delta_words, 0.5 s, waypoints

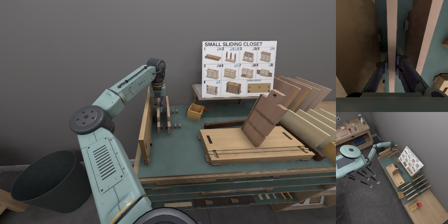R -57 396 559, 0 100 0, 100 0 5, 14. Base. Camera 506, 0 60 80, 100 0 0

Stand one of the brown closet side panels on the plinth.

R right 13 up 136 near 2 ccw 4 tipright 1 close 14 B500500500
